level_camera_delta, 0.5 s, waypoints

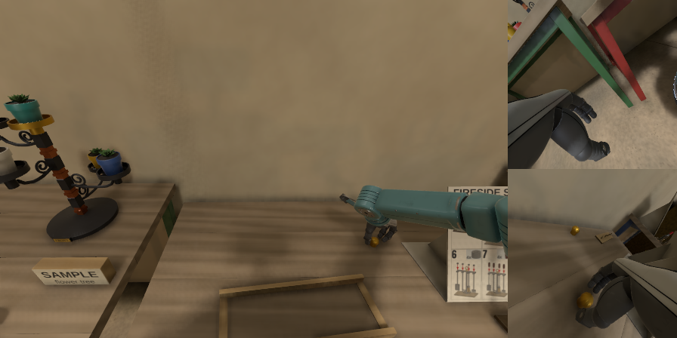R 401 549 473, 0 100 -1, 94 0 33, 44, tips 15 17 125, 22 77 125, 4 76 125. L -389 717 -259, 0 100 0, 27 0 -96, 49, tips 15 -15 124, 21 -79 126, 4 -79 125. Base. Head -15 31. Camera 1199, 0 51 86, 100 0 0

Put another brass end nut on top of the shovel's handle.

R500506500501500500489t500506500i500495500m500495500 L500501501500500500500t500501500i500500500m500500500 B500500500 E500500
